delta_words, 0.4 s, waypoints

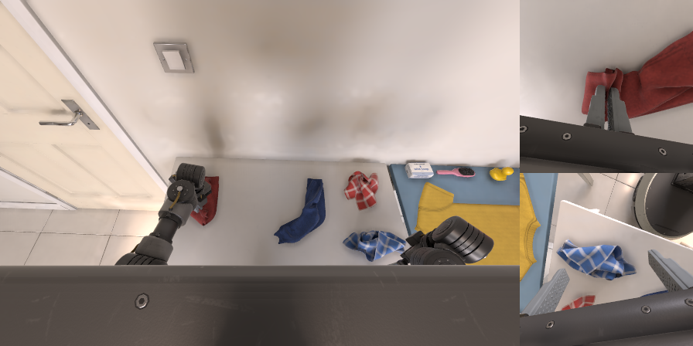R 421 689 119, 0 100 0, -86 0 -51, 110. L -238 823 320, -11 98 -13, 63 18 75, 6. Base. Head 0 60. Camera 1619, 0 87 50, 100 0 0

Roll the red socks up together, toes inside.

R right 0 L left 3 down 4 near 8 cw 7 close 1 B500500500 E502499
